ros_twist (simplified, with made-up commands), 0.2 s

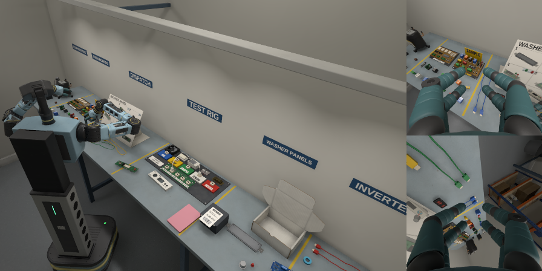R 454 -25 171, 11 62 -78, -54 69 47, 27, tips 19 -22 131, 19 22 131, -19 21 131, -19 -21 131. L 570 155 341, 79 -20 -57, -25 -97 0, 29, tips 19 23 131, 19 -23 131, -19 -23 131, -19 23 131. Base. Camera -1167 -881 1219, 82 0 -57, 3 -100 5

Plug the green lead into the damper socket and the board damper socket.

right_twist: {linear: {x: -0.040, y: 0.038, z: -0.093}, angular: {x: -0.49, y: -0.43, z: 0.74}}
right_gripper: {position: 0.027}
right_thumb: {thumb_x: 0.000, thumb_y: 0.000, thumb_z: 0.000}
right_index: {index_x: 0.000, index_y: 0.000, index_z: 0.000}
right_middle: {middle_x: 0.000, middle_y: 0.000, middle_z: 0.000}
right_ring: {ring_x: 0.000, ring_y: 0.000, ring_z: 0.000}
left_twist: {linear: {x: 0.000, y: 0.000, z: 0.000}, angular: {x: 0.00, y: 0.00, z: 0.00}}
left_gripper: {position: 0.029}
left_thumb: {thumb_x: 0.000, thumb_y: 0.000, thumb_z: 0.000}
left_index: {index_x: 0.000, index_y: 0.000, index_z: 0.000}
left_middle: {middle_x: 0.000, middle_y: 0.000, middle_z: 0.000}
left_ring: {ring_x: 0.000, ring_y: 0.000, ring_z: 0.000}
cmd_vel: {linear: {x: 0.000, y: 0.000}, angular: {z: 0.00}}
